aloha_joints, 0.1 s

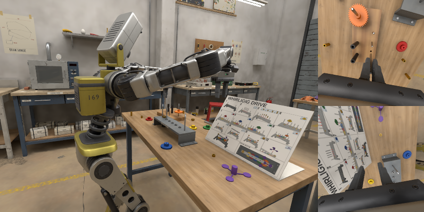R joints 117 48 -102 76 -74 102 -55, 499 -320 288, 0 0 -100, -99 14 0, 36. L joints 107 27 -120 45 -64 85 -86, 600 294 184, 1 0 -100, -99 16 -1, 7. Torso joints 403. Base. Camera -225 -824 407, 55 81 -22, 83 -56 2
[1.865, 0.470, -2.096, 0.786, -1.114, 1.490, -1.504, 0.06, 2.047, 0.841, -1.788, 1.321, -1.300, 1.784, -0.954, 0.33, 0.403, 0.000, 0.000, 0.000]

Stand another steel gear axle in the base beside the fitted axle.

[1.903, 0.397, -2.087, 0.838, -1.091, 1.507, -1.389, 0.00, 2.047, 0.842, -1.788, 1.322, -1.300, 1.784, -0.954, 0.33, 0.403, 0.000, 0.000, 0.000]
